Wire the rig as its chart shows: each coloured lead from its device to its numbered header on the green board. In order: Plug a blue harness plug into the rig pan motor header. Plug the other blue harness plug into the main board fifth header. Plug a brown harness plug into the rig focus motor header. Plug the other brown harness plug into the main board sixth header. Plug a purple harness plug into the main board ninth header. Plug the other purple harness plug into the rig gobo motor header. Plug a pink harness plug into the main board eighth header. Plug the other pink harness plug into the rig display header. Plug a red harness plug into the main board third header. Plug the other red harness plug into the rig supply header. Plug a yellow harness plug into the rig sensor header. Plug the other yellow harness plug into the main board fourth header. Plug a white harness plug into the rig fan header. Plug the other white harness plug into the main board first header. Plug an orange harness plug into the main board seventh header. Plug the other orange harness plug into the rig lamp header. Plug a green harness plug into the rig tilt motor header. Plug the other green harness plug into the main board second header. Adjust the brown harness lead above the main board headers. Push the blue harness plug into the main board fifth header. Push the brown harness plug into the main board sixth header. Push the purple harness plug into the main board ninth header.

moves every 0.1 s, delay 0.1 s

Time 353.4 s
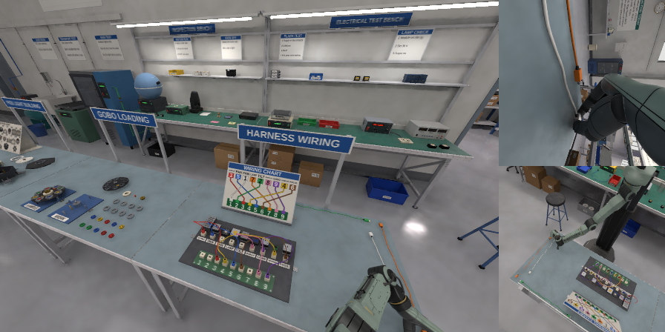C532 R650711283486565425597495477002t519541648i521571651m508553585r487549575e564640281 E522532

Rm500500496r500501497
hold
Rm500500496r500501497
hold
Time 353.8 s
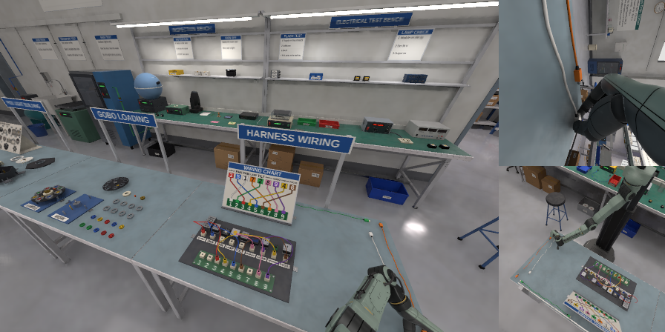C532 R650711283486565425597495477002t519541648i521571651m508553580r487550571e564640281 E522532

Rm500501497r500501497
hold
hold
R498500500503500497500t502516495i503480493r500501499
